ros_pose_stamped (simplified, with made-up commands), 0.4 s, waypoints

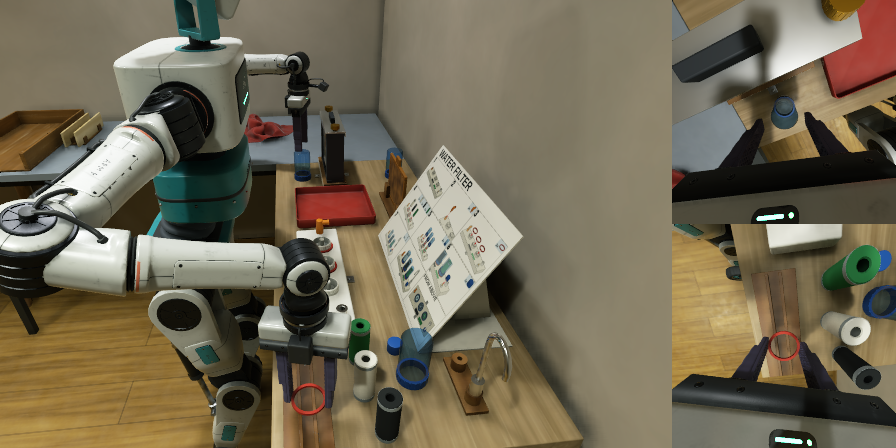R 258 -493 49, 0 -1 -100, 97 -24 0, 56. L 267 437 130, 0 0 -100, -23 -97 0, 76. Base. Camera 260 -941 648, 8 85 -52, 100 -9 0
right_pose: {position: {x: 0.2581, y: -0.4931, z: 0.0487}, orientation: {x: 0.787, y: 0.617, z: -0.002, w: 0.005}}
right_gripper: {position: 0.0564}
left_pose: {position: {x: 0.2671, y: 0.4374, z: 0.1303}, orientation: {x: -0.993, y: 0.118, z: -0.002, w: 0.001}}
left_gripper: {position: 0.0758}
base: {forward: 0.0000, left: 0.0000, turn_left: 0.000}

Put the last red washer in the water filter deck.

right_pose: {position: {x: 0.2759, y: -0.3474, z: 0.0790}, orientation: {x: 0.784, y: 0.620, z: 0.002, w: 0.001}}
right_gripper: {position: 0.0505}
left_pose: {position: {x: 0.2673, y: 0.4373, z: 0.1306}, orientation: {x: -0.993, y: 0.118, z: -0.002, w: 0.001}}
